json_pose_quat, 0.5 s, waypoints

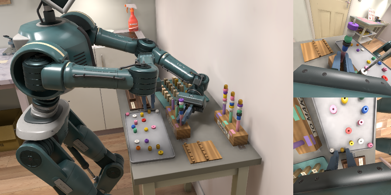R 355 70 843, 0 0 -100, -98 -21 0, 23. L 485 -88 865, -44 -83 -34, -88 47 0, 11. Base. Camera 423 -1051 1478, -6 88 -47, 100 4 -6
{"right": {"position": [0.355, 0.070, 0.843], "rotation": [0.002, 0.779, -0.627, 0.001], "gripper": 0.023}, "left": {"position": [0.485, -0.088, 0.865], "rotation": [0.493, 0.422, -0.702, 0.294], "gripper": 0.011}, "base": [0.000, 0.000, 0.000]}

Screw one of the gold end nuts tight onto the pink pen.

{"right": {"position": [0.355, 0.070, 0.820], "rotation": [-0.001, 0.779, -0.627, -0.001]}, "left": {"gripper": 0.000}}
